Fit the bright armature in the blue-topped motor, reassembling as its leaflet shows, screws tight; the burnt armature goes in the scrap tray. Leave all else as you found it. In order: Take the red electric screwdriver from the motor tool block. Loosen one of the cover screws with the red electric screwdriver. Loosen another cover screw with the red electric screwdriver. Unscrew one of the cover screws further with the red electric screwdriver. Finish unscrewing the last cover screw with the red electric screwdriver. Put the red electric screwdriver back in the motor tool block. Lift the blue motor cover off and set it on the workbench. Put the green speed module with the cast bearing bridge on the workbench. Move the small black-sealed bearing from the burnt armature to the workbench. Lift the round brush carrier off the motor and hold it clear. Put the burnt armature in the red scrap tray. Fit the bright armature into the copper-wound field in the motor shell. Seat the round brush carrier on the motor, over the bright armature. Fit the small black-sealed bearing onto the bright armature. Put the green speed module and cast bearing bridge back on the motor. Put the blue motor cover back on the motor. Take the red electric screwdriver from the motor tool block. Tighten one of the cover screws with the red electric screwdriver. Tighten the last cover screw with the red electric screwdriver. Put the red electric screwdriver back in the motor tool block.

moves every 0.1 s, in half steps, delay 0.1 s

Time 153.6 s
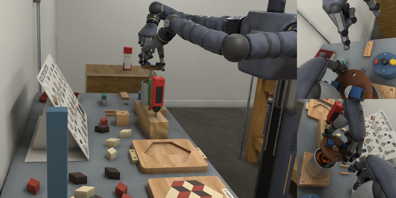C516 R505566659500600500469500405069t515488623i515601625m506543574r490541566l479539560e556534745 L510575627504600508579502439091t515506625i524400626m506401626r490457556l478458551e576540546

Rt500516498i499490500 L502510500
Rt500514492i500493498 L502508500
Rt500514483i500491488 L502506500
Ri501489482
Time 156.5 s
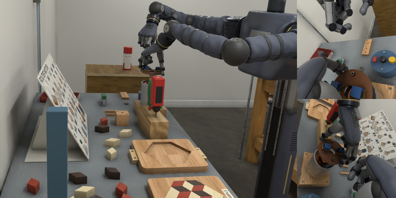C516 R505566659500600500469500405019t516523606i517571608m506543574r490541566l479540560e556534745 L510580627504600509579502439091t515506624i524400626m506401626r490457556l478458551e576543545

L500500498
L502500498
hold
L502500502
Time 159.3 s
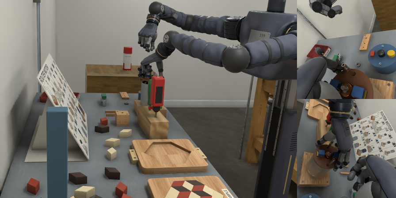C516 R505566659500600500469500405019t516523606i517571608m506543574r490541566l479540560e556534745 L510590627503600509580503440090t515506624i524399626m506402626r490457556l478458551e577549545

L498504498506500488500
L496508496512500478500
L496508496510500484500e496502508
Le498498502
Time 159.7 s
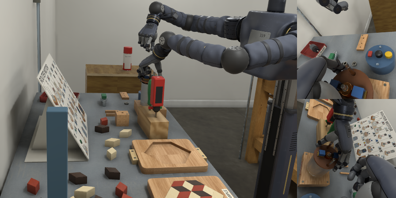C516 R505566659500600500469500405019t516523606i517571608m506543574r490541566l479540560e556534745 L509591627512598513580498440090t515506624i524399626m506402626r490457556l478458551e577550547

L502500500500500500500
L504500500
L502500502
L500500502
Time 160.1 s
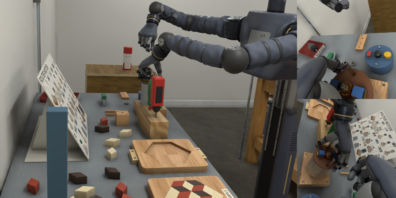C516 R505566659500600500469500405019t516523606i517571608m506543574r490541566l479540560e556534745 L510592627514598515580497440090t515506625i524400626m506402626r490457556l478458551e577550547

L498500500
L498500498
L502500498
hold
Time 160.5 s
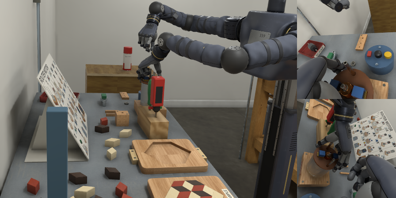C516 R505566659500600500469500405019t516523606i517571608m506543574r490541566l479540560e556534745 L509592627514598515580497440090t515506624i524400626m506402626r490457556l478458551e577550547

hold
L500500500
hold
hold
L500500500
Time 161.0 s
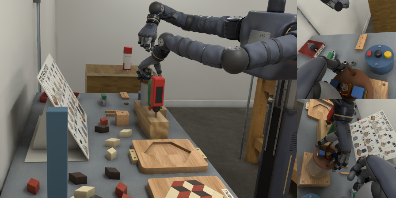C516 R505566659500600500469500405019t516523606i517571608m506543574r490541566l479540560e556534745 L509592627514598515580497440090t515506624i524400626m506402626r490457556l478458551e577550547

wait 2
R492518498500502500500 L502500500t499491501i499504501m501505500
R482540496500506500500 Lt500497500i500501500m500502500
R472566495500508500500 Lt500501500i500499500m500499500
R462584493500512500500 L500498500t500502500i500498500m500498500
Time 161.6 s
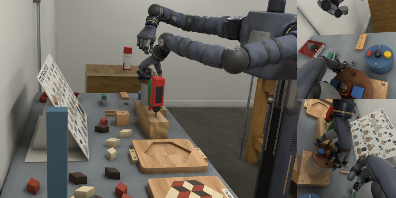C516 R503570659500600500467500406019t516523606i517571608m506543574r490541566l479540560e556535745 L509592627514598515580497440091t515506624i524399625m506402626r490457556l478458551e577550547

R458594491500514500500e482518484 L500482500t500503500i500497500m500497500
R458596491500514500500e480516482 L500464500t500503499i500497499m500496500
R458598493500512502500 L500444500t500503499m500494500r500500503l500501501
R456598493500512502500 L502430500r500501504l501502505
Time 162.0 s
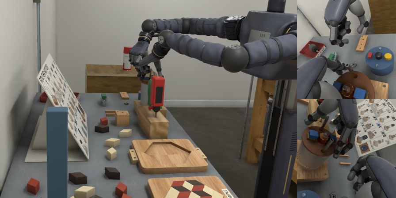C516 R495590657501600500458500409019t516523606i517571608m506543574r490541566l479540560e552539741 L509589627514598515580498440096t515511624i524397625m506398626r490457556l478458551e577548547

R458596491500514500500 L502428498500502500500m500498499r500502507l500501504
R460590491500514500500 L502436490498504500500i500497499r500501504l500501503
R464578493500512502500 L505454472496508504500r500499503l500500502
R472564495500508502500 L511470452496514506500r500500502e513484466
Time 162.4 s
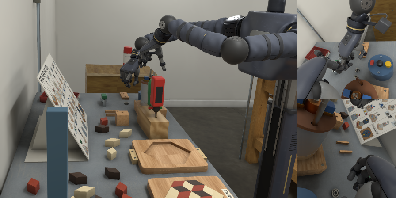C516 R485611656501600500450501414019t516523606i517571608m506543574r490541566l479540560e547546735 L510574626514598514579497439096t515512623i524397625m506394625r490459562l478460555e576541547

R482548496500506502500 L517478432494522510500r500500502l500500502e521486450
R492532496 L520480420492526512500
R498516498 L520484420492526512500r500500502l500500502
L520486426492526510500l501500501
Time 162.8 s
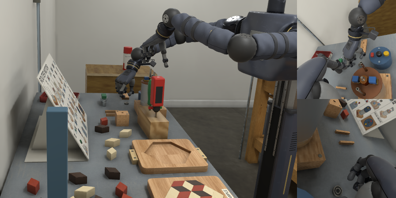C516 R481622655501600500446500416019t516523606i517571608m506543574r490541566l479540560e545551731 L512569614509599508571499429096t515512623i524394624m506394625r490459564l478460557e580538537

L517490436494522508500r500501501l501500501
L513490448494518508500
L509494462496512506500l500501501
L507496474496508502500
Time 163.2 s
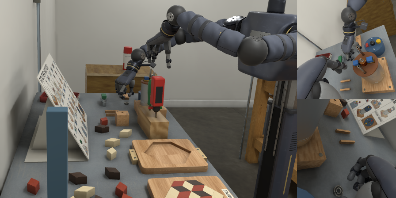C516 R481623655500600500446500416019t516523606i517571608m506543574r490541566l479540560e545552731 L516566598502600501556500417096t515512623i524394624m506394625r490460566l479460559e586539528

L504498486498504500500
hold
hold
hold
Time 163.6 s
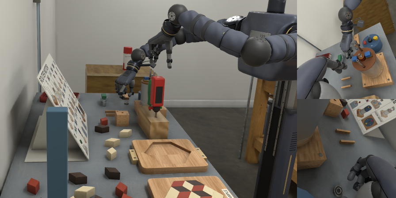C516 R481623655500600500446500416019t516523606i517571608m506543574r490541566l479540560e545552731 L517565594500600500553500415096t515512623i524394624m506394625r490460566l478461560e587539526

hold
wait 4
R502518500e498498496
R502534500
R500534500
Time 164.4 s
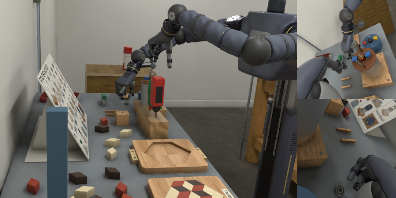C516 R481624655500600500445500416019t516523606i517571608m506543574r490541566l479540560e545551731 L517565594500600500553500415096t515512623i524394624m506394625r490460566l478461560e587539526

R500528500
R502514500
hold
hold
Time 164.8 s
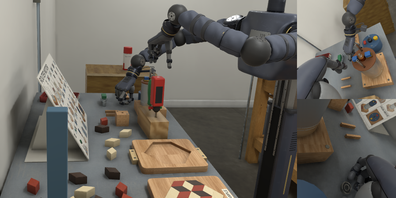C516 R481630655500600500446500416019t516523606i517571608m506543574r490541566l479540560e544554729 L516565594501600500553500415096t515512623i524394624m506394625r490460566l478461560e587539526

hold
hold
Rt501505500i500495500
hold
Ri500495500
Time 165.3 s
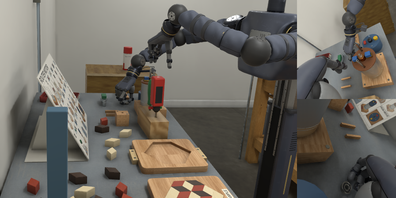C516 R481630655500600500446500416015t517525606i517568608m506543574r490541566l479540560e544553729 L517565594500600500553500415096t515512623i524394624m506394625r490460566l478461560e587539526

Ri501495500
Rt500501500i500495500
Rt500502500i500495500
Rt500503500i500495500
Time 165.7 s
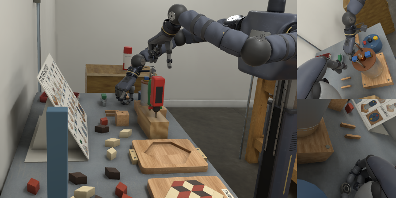C516 R481630655500600500446500416010t517528606i518562608m506543574r490541566l479540560e544553729 L517565594500600500553500415096t515512623i524394624m506394625r490460566l478461560e587539526

R500500500t500500499i500498499
Rt501502498i501497497m500500497r500500497l500500498
hold
Rt501504499i501496498m500500497r500500497l500500497
Rt500503499m500500497r500500497
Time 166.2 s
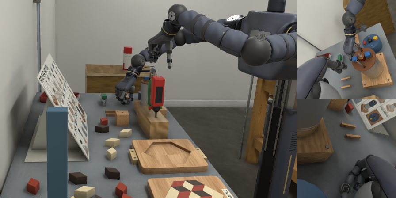C516 R481630655500600500446500416008t518529606i518562607m506543572r490540564l479540558e544553729 L517565594500600500553500415096t515512623i524394624m506394625r490460566l478461560e587539526

Rm500500497r500500497l500500498
Rm500500497r500500497l500501498
hold
Rm500500497r500501497l500501498
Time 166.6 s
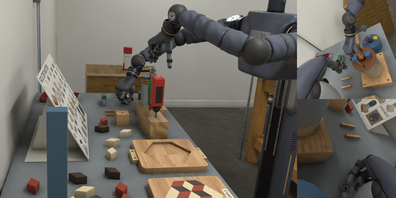C516 R481630655500600500446500416007t518530606i518562608m506543568r490540561l479540555e544553729 L517565594500600500553500415096t515512623i524394624m506394625r490460566l478461560e587539526

R500496500
R500480498
R502460496t499502499m500501498r500501499l500500499
R510440488
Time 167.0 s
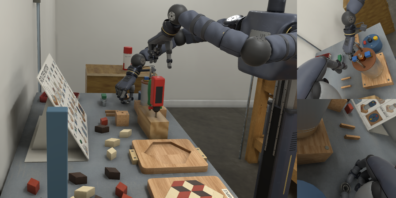C516 R481628655500600500446500416007t518530606i518562608m507543566r490541558l478541553e544553730 L516565594501600500553500415096t515512623i524394624m506394625r490460566l478461560e587539526

R520426480
R529418473
R533414469
R535414465
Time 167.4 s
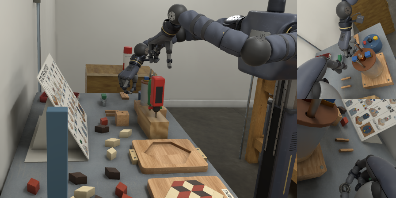C516 R485613651500600500445500416008t518530607i518562608m506544564r490542558l478541553e545548733 L517565594501600500553500415096t515512623i524394624m506394625r490460566l478461560e587539526

R535414465500502500500
R535414467e492472496
R535412465e490470494
R537414463
